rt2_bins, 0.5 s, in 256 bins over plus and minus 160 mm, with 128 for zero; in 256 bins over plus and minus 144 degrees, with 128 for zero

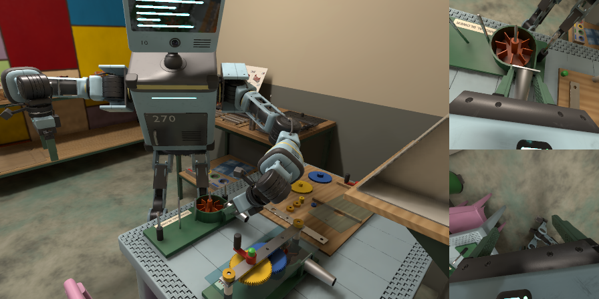R 394 -388 932, 1 0 -100, -81 -58 -1, 110. L 532 200 783, -56 -43 -71, -61 79 1, 41. Base. Camera 1263 96 1308, -91 9 -40, 9 100 2

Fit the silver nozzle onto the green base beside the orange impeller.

0 128 128 128 128 128 128 0 129 128 147 131 124 128 160 128 128 128
